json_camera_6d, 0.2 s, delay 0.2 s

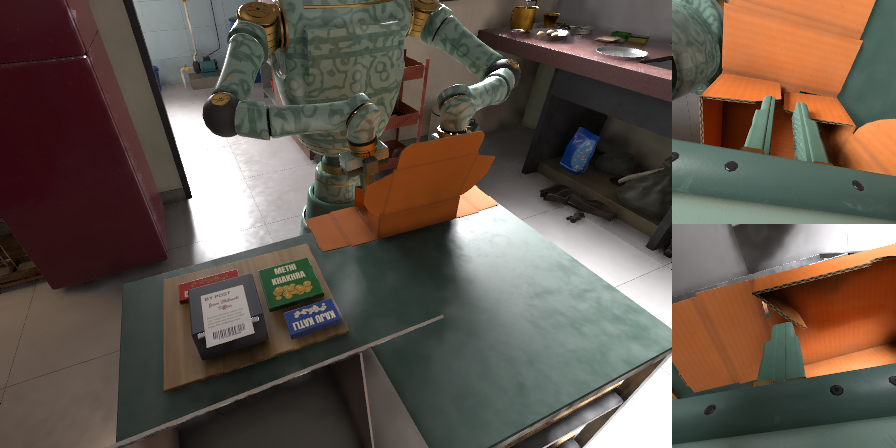R 81 -84 948, 14 73 66, 92 -35 19, 0. L 287 -110 988, 3 80 60, 36 55 -76, 19. Base. Camera 1412, -2 -79 -61
{"right": {"position": [0.081, -0.084, 0.948], "rotation": [-0.375, -0.581, 0.723, 0.916, -0.353, 0.191], "gripper": 0.000}, "left": {"position": [0.287, -0.110, 0.988], "rotation": [0.933, -0.238, 0.269, 0.358, 0.549, -0.755], "gripper": 0.019}, "base": [0.000, 0.000, 0.000]}

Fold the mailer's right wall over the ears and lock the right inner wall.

{"right": {"position": [-0.011, -0.085, 0.920], "rotation": [-0.326, -0.492, 0.808, 0.855, -0.518, 0.030], "gripper": 0.000}, "left": {"position": [0.288, -0.102, 0.995], "rotation": [0.930, -0.247, 0.271, 0.365, 0.552, -0.750], "gripper": 0.020}, "base": [0.000, 0.000, 0.000]}
